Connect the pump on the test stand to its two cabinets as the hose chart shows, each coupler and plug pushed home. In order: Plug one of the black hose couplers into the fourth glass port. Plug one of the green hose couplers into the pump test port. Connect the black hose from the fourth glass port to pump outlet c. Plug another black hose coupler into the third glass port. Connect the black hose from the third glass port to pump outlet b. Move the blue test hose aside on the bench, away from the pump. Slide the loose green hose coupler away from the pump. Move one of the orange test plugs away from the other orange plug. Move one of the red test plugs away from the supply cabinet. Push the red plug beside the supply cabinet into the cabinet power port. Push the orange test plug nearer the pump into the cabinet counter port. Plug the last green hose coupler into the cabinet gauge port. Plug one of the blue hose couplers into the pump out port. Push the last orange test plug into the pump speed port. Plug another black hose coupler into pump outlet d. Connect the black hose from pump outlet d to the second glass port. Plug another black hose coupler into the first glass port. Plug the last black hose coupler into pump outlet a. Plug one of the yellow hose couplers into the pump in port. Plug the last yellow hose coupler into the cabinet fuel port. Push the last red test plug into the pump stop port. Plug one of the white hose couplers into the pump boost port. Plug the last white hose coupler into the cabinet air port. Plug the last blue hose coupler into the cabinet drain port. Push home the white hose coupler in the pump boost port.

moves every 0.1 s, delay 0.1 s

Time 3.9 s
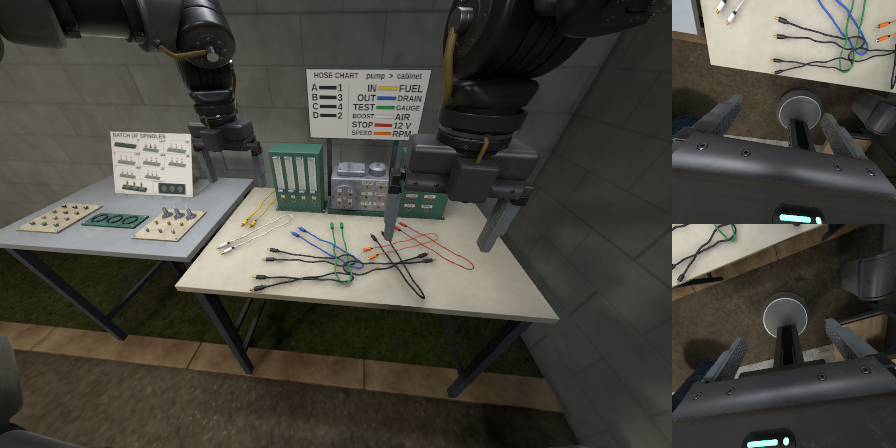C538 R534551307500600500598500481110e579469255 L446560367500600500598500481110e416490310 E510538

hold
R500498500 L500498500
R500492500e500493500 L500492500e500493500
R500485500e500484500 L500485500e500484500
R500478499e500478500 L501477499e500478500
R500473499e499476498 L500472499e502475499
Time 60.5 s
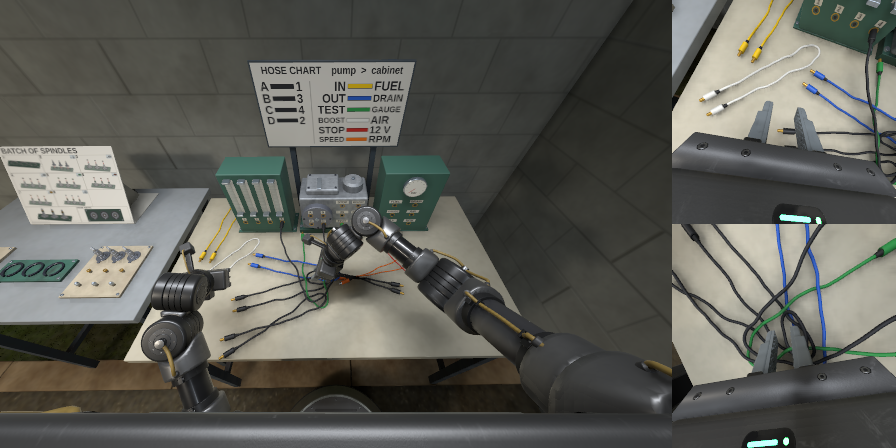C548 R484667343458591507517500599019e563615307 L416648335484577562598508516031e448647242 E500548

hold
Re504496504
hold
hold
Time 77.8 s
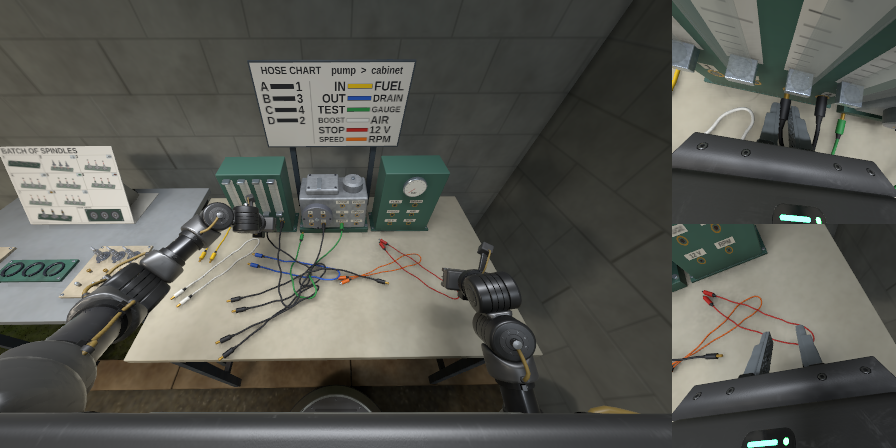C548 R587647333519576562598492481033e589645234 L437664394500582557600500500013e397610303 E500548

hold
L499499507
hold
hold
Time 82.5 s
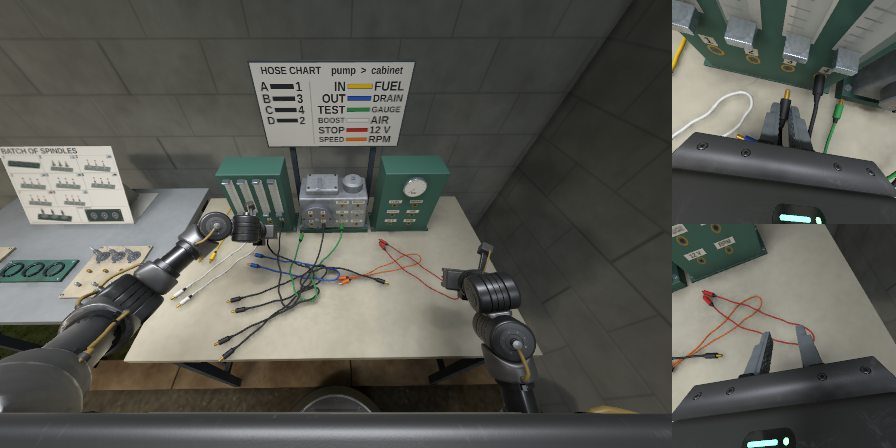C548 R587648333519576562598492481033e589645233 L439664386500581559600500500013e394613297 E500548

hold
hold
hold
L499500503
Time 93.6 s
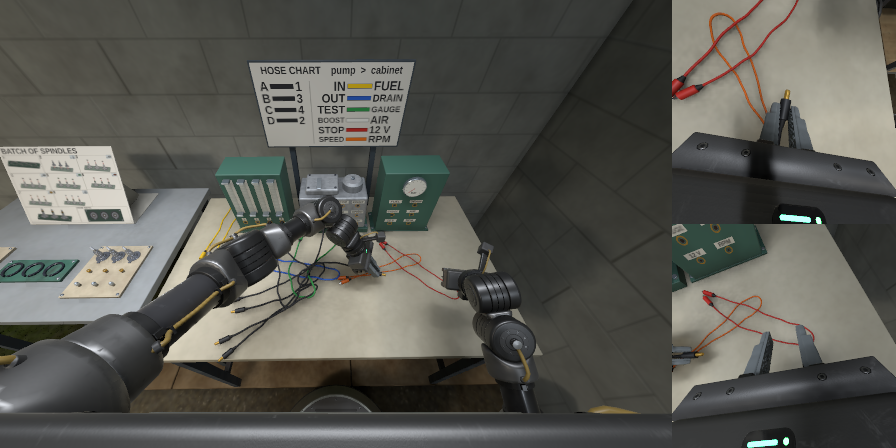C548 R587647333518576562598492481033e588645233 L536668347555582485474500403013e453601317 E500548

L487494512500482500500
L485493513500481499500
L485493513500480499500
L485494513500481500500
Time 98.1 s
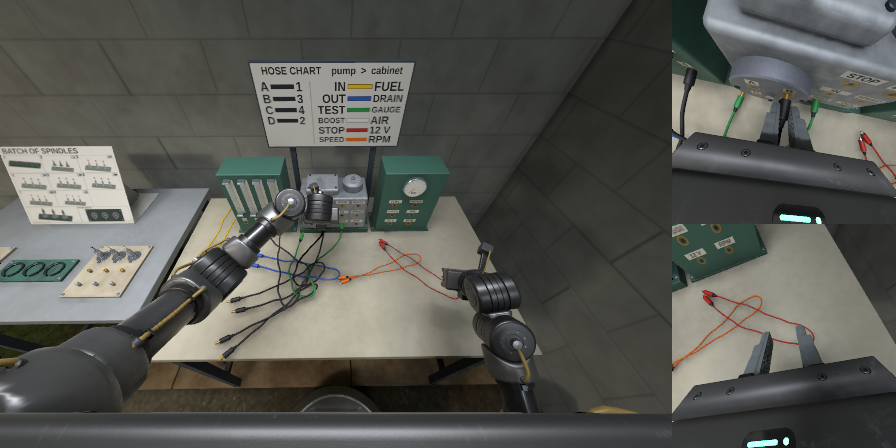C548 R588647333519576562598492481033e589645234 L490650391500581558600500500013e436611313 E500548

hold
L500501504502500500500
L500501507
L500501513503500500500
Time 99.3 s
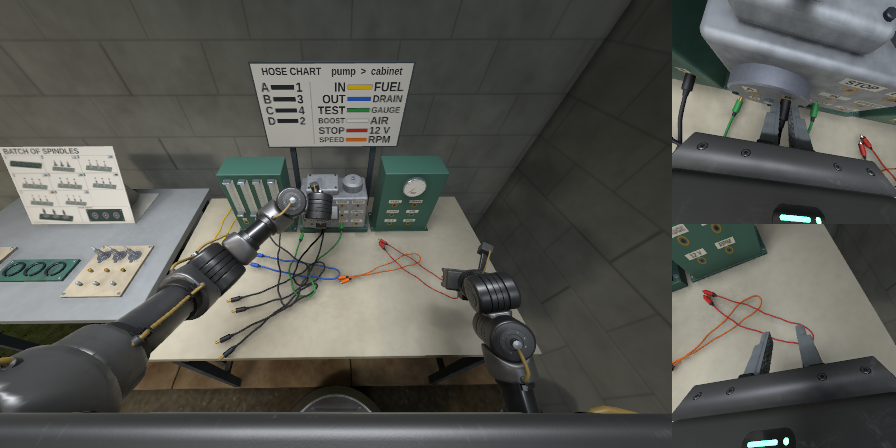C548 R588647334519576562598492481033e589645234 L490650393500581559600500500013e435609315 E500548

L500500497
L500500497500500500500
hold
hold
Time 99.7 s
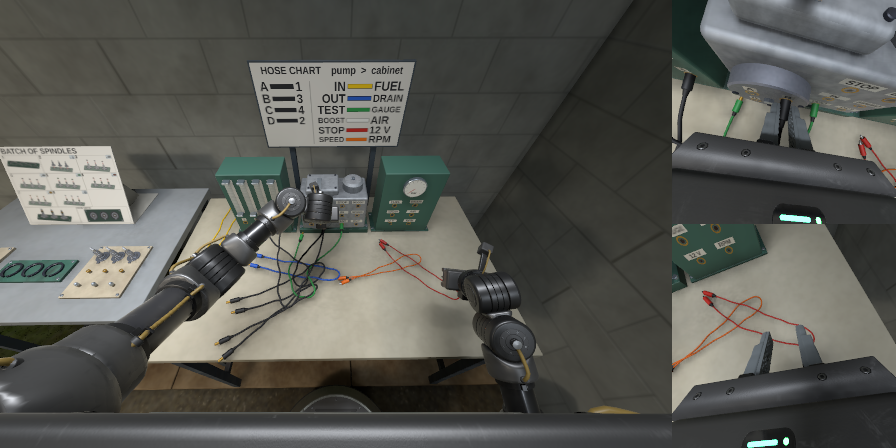C548 R587648333519577562598492481033e589645233 L490650392500581559600500500013e435610313 E500548

L500500498500500500512
L500499498
L500493494
L501485488499500500500
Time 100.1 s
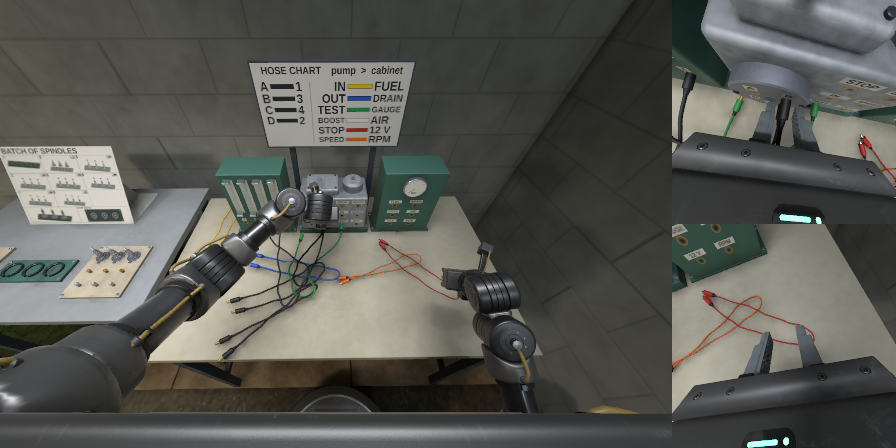C548 R588648333519576562598492481033e589645233 L490650392500581559600500500025e435610313 E500548

L502475481
L502468477
L500470479e541524475
L499479483e535520476
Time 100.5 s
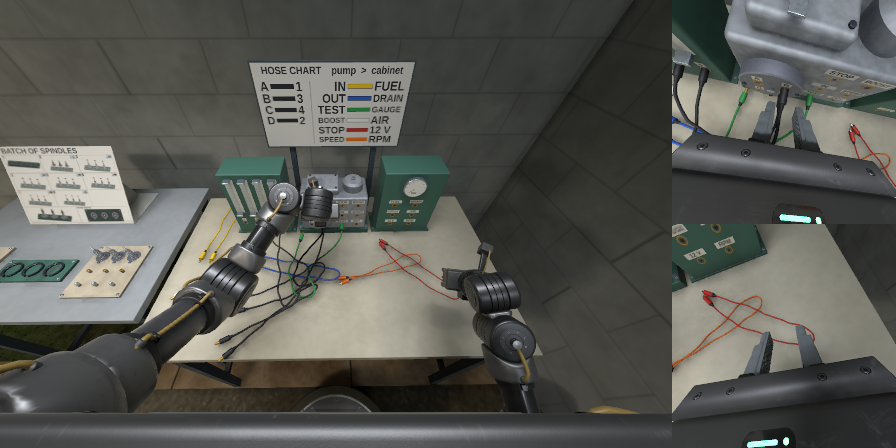C548 R588648333519576562598492481033e589645233 L491639384501581559600499500025e442615308 E500548

L499489490e520511485
Le508504495
L499500500
hold
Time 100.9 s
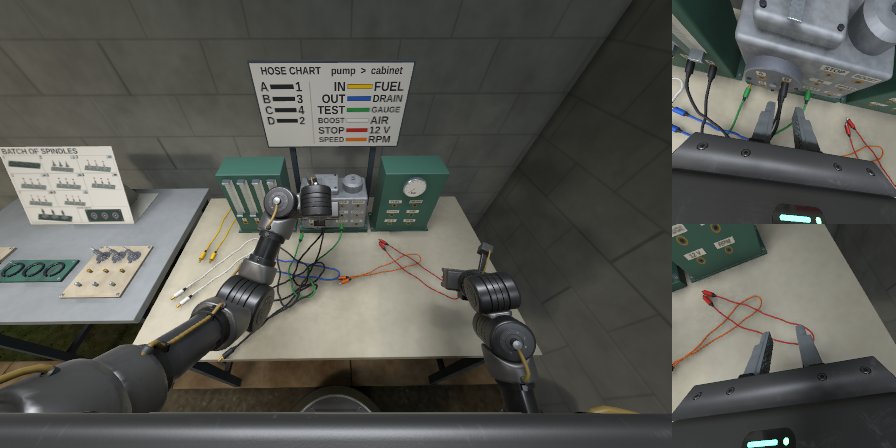C548 R587648333519576562598492481033e589645233 L490635381500581558600500500025e452621302 E500548

hold
L496500496
L489501493
L479504487501499501500e496518480
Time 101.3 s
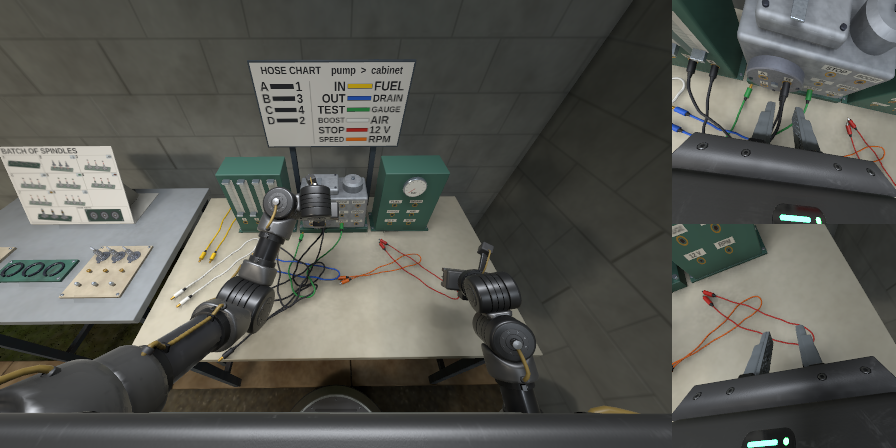C548 R587647333518576562598492481033e588645233 L489635380500581559600500500025e452621301 E500548

L470506482501498501503e494523473
L461507476501497501500e495526467
L456507473501497502500e493526463
L454508471501497502500
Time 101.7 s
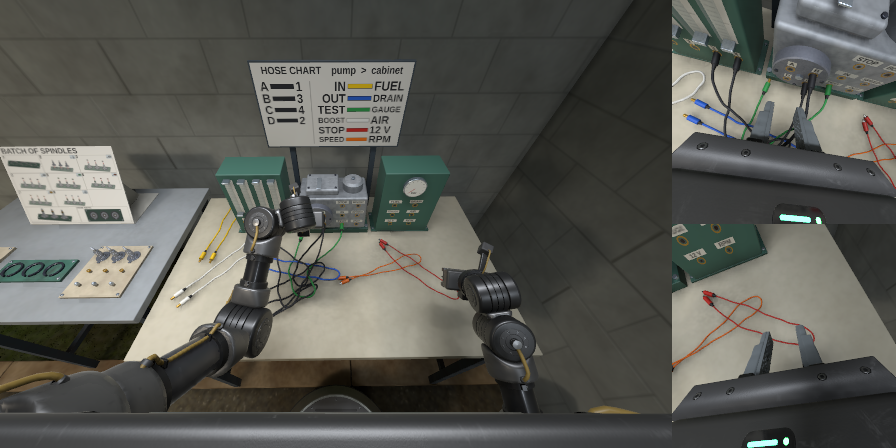C548 R587648333518576562598492481033e589645233 L477637372497580559600501503028e451630291 E500548

L454508471501497502500
L454508471501496502500
L453508471501496502500
L453507470501496502503
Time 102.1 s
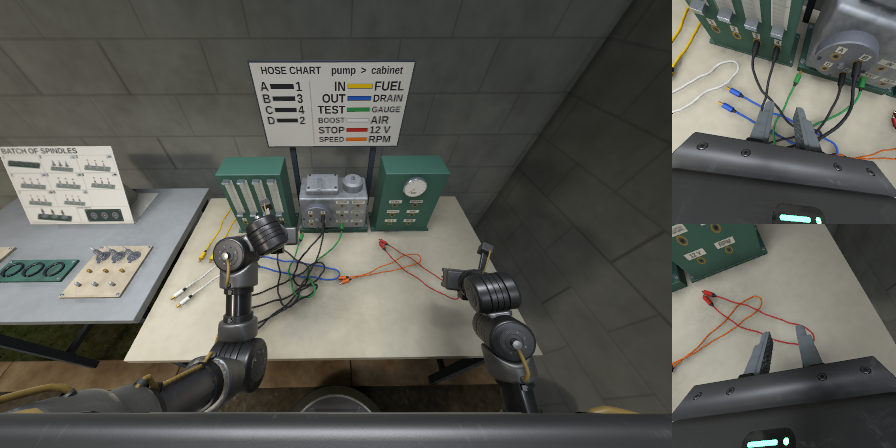C548 R587647333518576562598492481033e589645233 L458640361493579560600503507028e449639276 E500548

L454507471501497502500
L453508471501497502500e502510467
L453508471501497502500e504508468
L454508470501497502500e500508466
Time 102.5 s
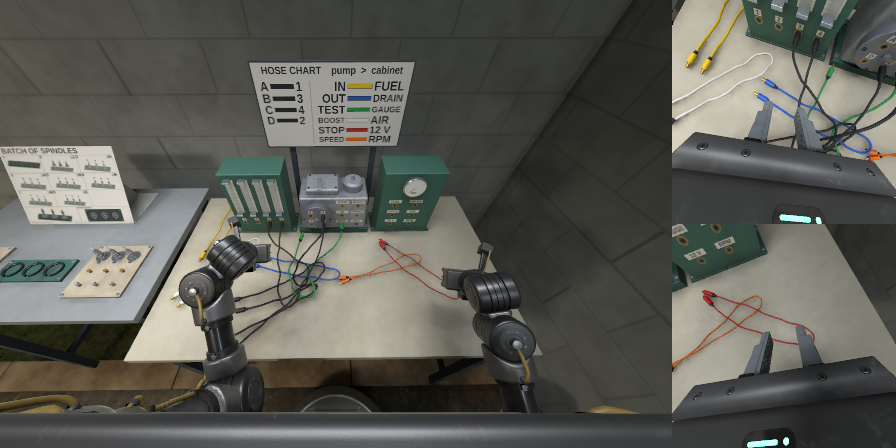C548 R587647333518576562598492481033e589645233 L439644350489578561599505511031e449644262 E500548

L455507471501497502500e497507466
L458507473501497502500e499505469
L464505478501497502500e499503473
L474503484e497502480
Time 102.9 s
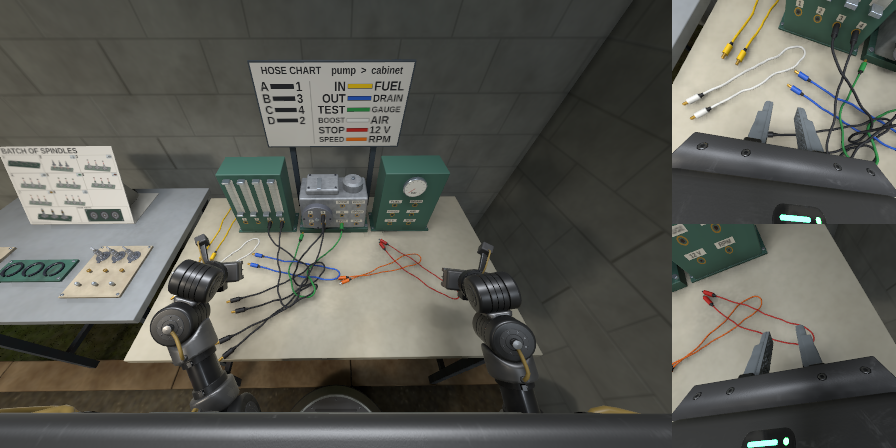C548 R588647333519576562598492481033e589645234 L422647339485577562599507515031e451646249 E500548

L483502490501498501500e495502486
L491501495e493502491
Le490502494
hold
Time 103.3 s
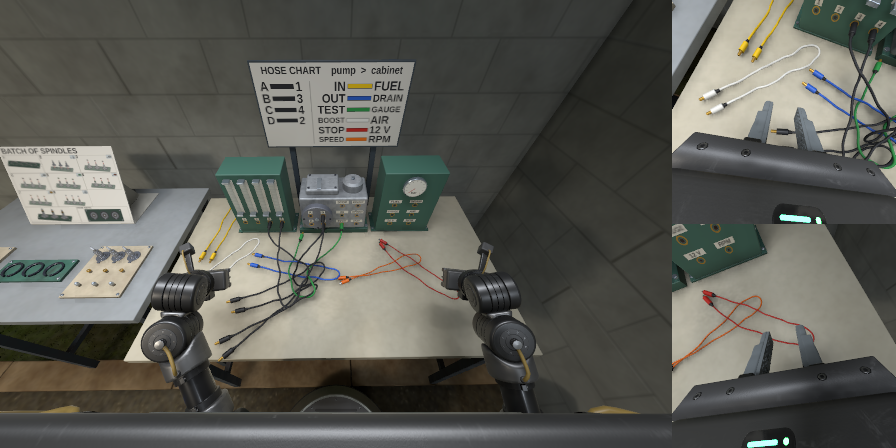C548 R587648333519576562598492481033e589645233 L416647335483577562598508517031e450647243 E500548

hold
hold
R496500503501498500500
R490501507502496500500
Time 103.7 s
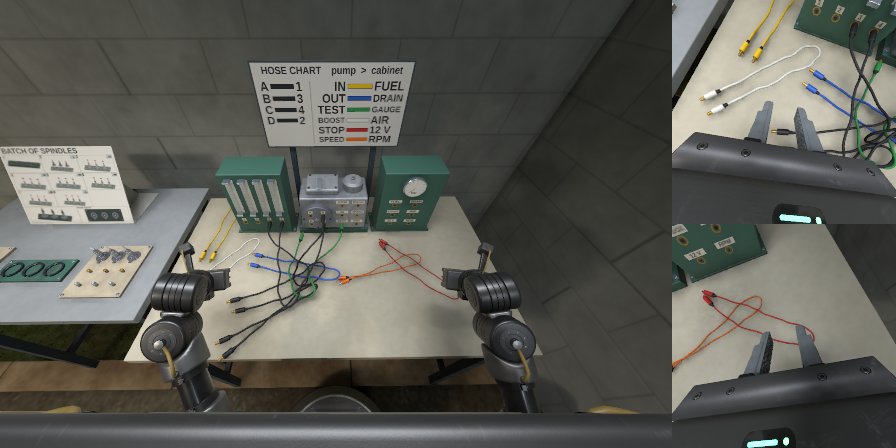C548 R587647333518576562598492481033e589645233 L416647335483577562598508517031e448647242 E500548

R480502512503492499500
R473502517505488499497
R469502519505486499500
R467502518505486499500e447507503
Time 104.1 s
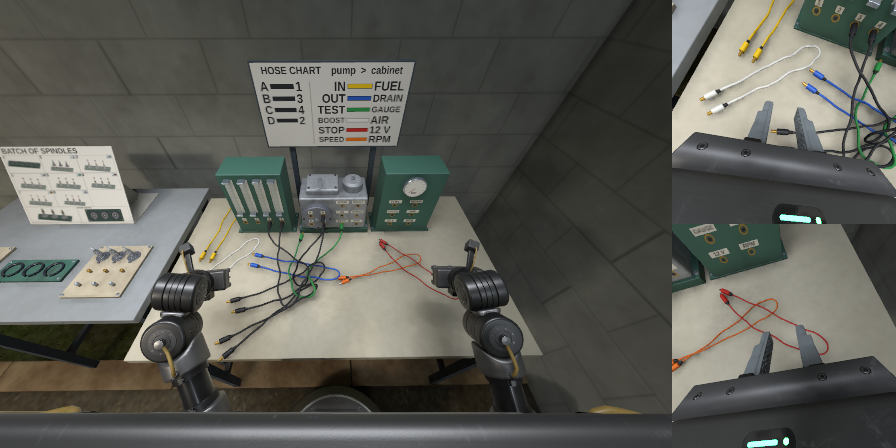C548 R579648339511573567599492493030e585646235 L416647335483577562598508517031e448647242 E500548

R472501516505489498500e437504504
R483501509504493499500e448501503
Re473500502
hold
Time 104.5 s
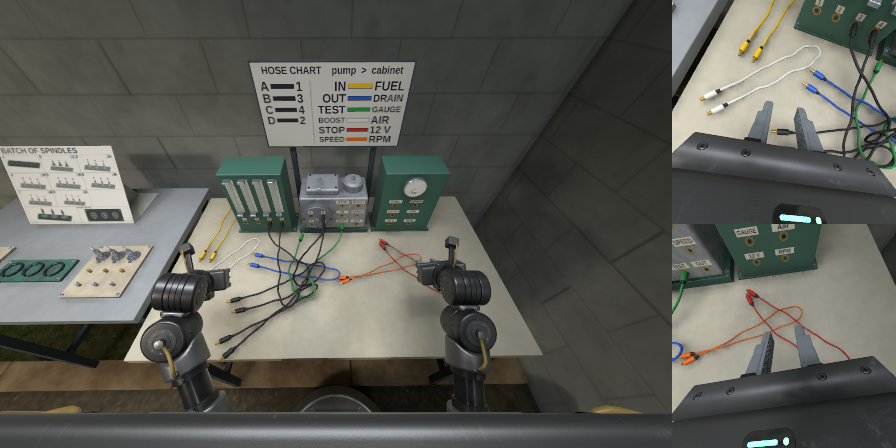C548 R570649344503569572599490506030e562648237 L416648335483577562598508517031e449647242 E500548

Re501500504
Re501500506
Re502500509 L499500500
R494500502500498500500e501499511
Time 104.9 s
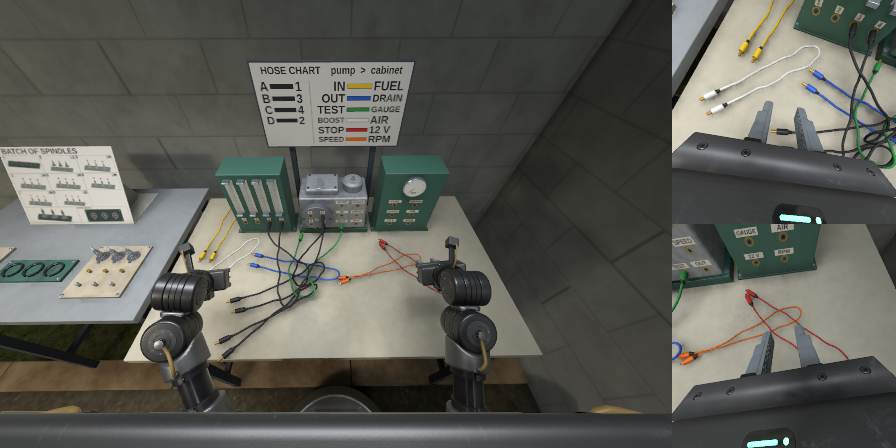C548 R570649344503569572599490506030e561648236 L416647335483577562598508517031e448647242 E500548

R479501510503491500500e500499516 Le499500499
R465503516505484499500e498498519
R453507518506479500500e495497518
R448508516505478500497e494499517
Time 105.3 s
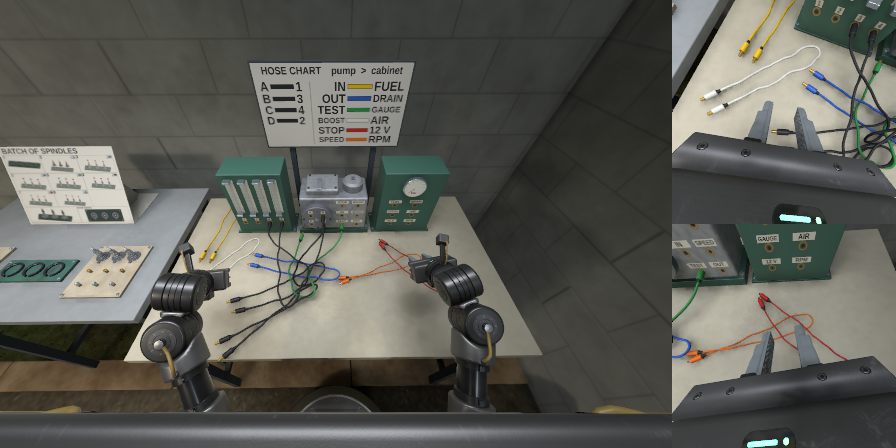C548 R561649349494566575597488519030e562648240 L416647335483577562598508517031e448647242 E500548

R451506514504479499497e497499518
R453506512503479499500e501498521
R456507510502480499500e503496522
R457507509501479499500e504496525
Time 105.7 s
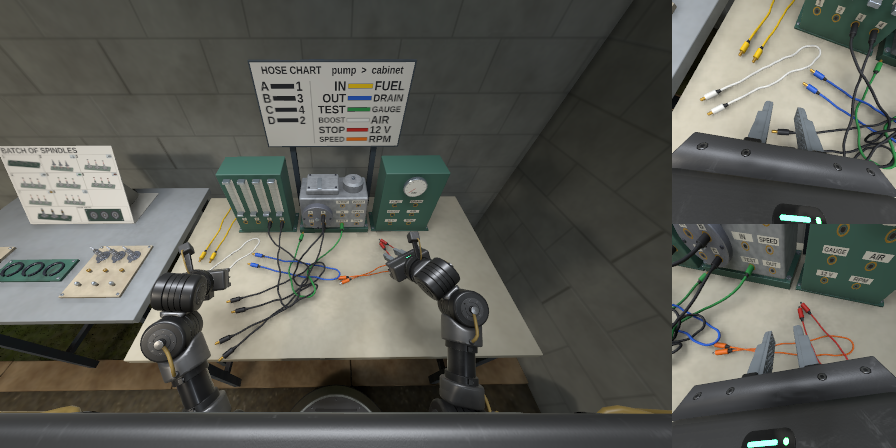C548 R543651354474562574588485544027e561647247 L416647335483577562598508517031e448647242 E500548

R457508507500479499500
R459509505499479498500
R461510503497480497500
R463511502496480497497
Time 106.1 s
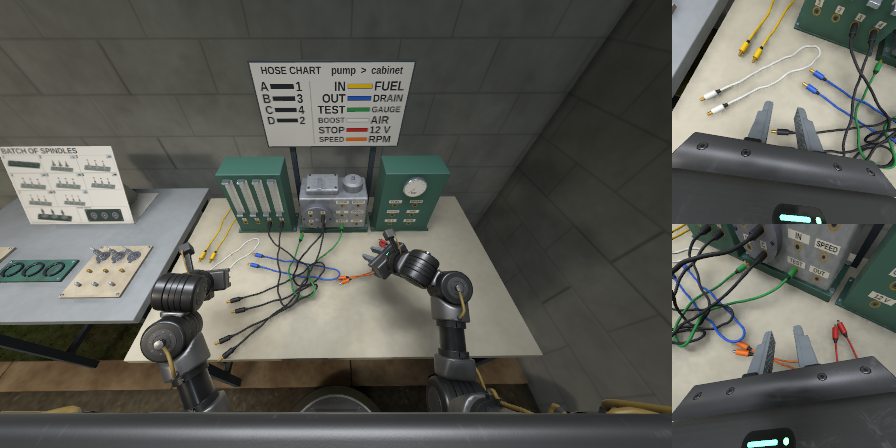C548 R526655357456563563572483567027e562646257 L416647335483577562598508517031e448647242 E500548

R465511501495481496500e512488539
R468512500493481495500e519484542
R471513499492482494500e518480545
R474514499491484493500e512477545
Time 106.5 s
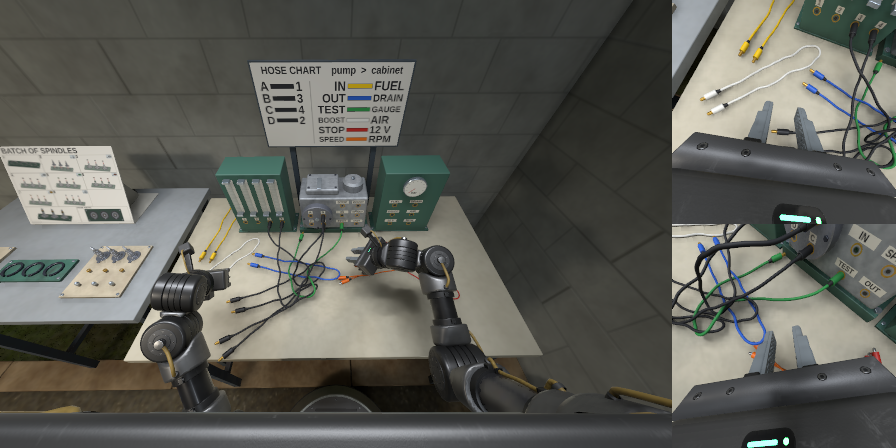C548 R512659357446571545551485585024e566641272 L416647335483577562598508517031e448647242 E500548

R478514498489485492500e506475546
R481513498489486492500e501472545
R486511498489489492497e499471541
R490509499491491492497e497473534
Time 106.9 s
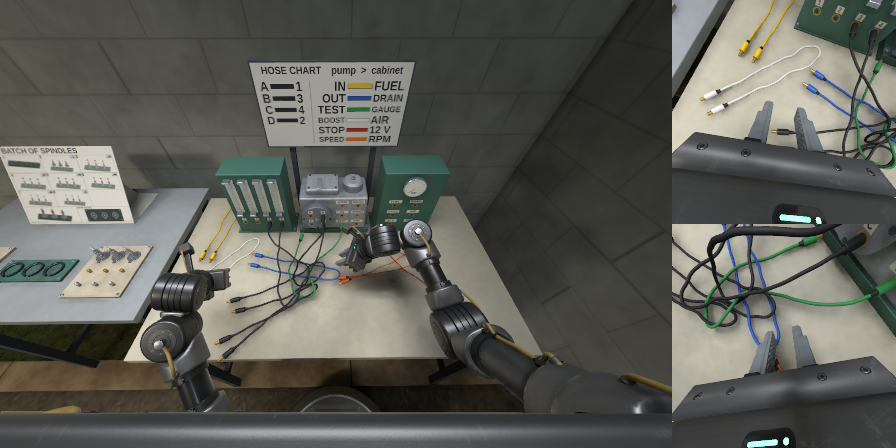C548 R504665357447581523532494595024e569631290 L416647335483577562598508517031e448647242 E500548

R494506499493494494497e497479525
R496503499496496497500e499487515
R498501499e502493508
Re504495505
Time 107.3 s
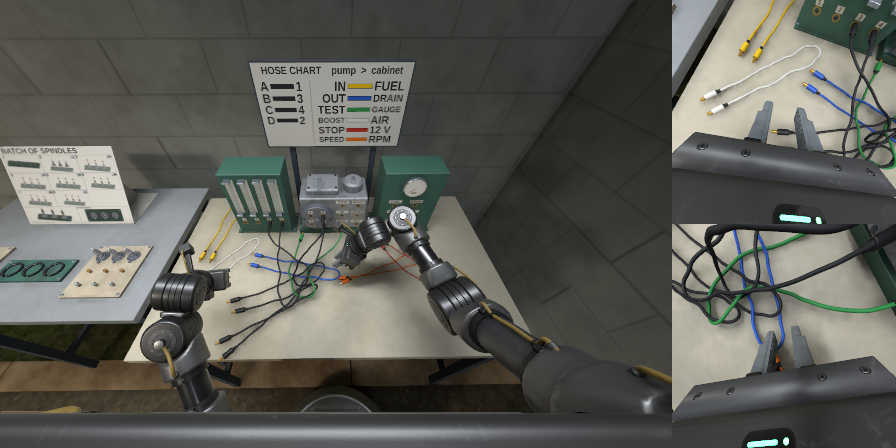C548 R501667356451586512524500597021e569623300 L416648335483577562598508517031e448647242 E500548

hold
R500500500500500500500e505496504
R500500500
hold
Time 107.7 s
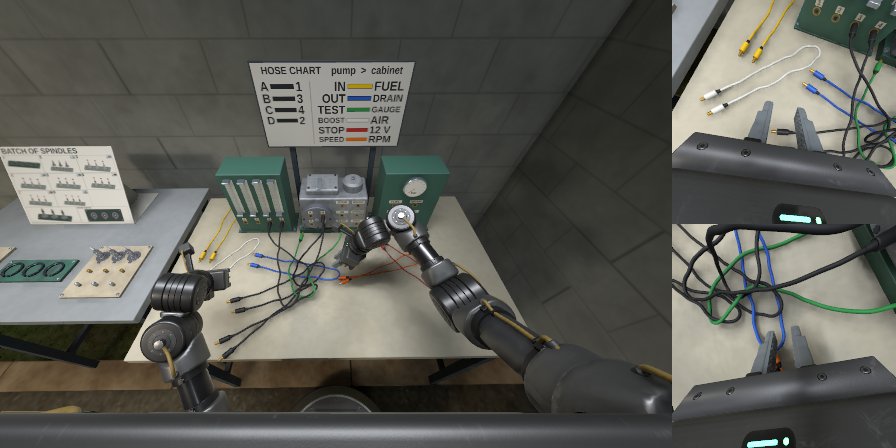C548 R501668357451586512524500597021e570622301 L416647335483577562598508517031e448647242 E500548

hold
R498504499
R496509499e501500500
R493516499e503500500
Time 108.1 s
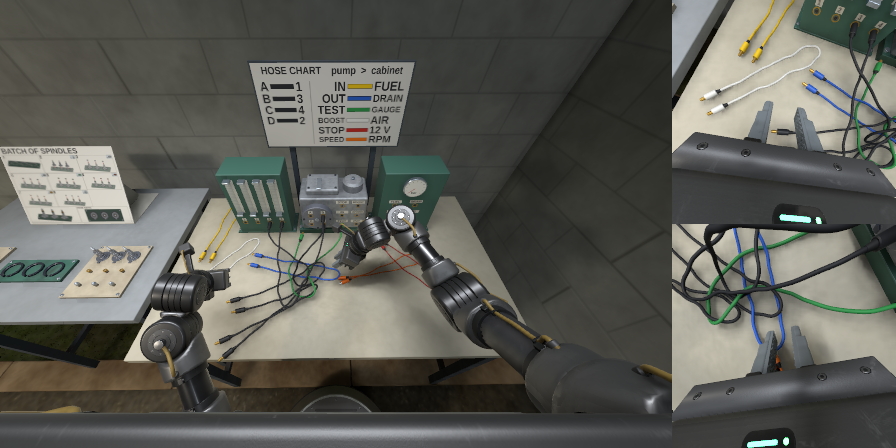C548 R501669356451586512524500597021e570621302 L416647335483577562598508517031e448647242 E500548

R494519499e503500501
R495520499e501502498
R498517500e500502497
R499512499e500502497
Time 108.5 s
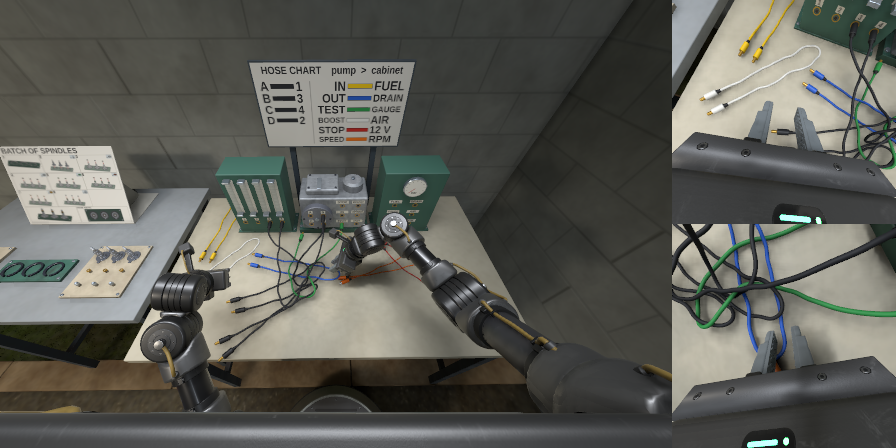C548 R498676356451587512524500597021e571622301 L416647335483577562598508517031e448647242 E500548

R500507499e500502498
hold
hold
hold
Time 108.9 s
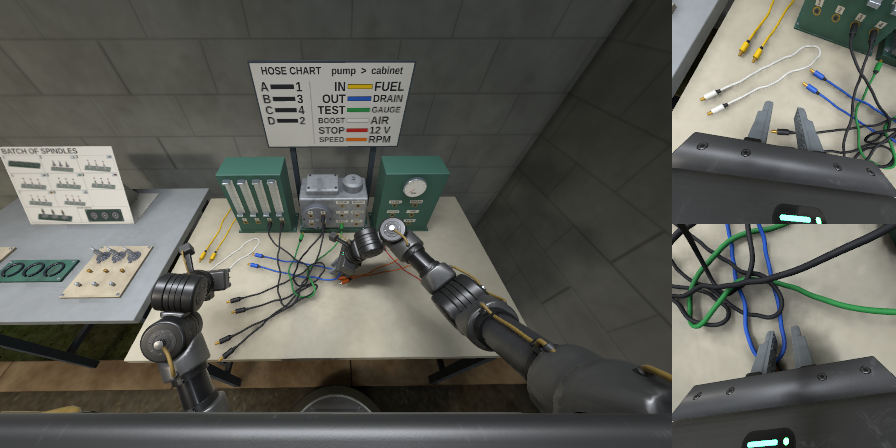C548 R498679356451586512524500597021e571622300 L416648335483577562598508517031e448647242 E500548

R500500500500500500479
hold
hold
R500500500
hold
